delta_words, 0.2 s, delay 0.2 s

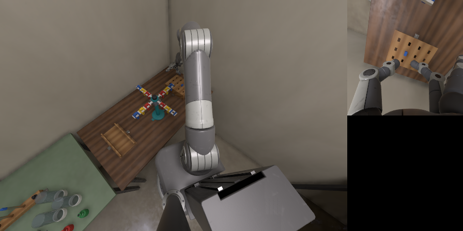R 72 639 772, 1 100 -3, -93 2 38, 27, tips 0 -26 176, 30 125 157, 0 24 178, -30 125 157. Base. Camera 869, 0 86 50, 100 0 0

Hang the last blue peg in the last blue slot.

R right 7 down 99 away 23 tipaway 1 cw 17 tipright 1t500500500i500500500m500500500r500499500
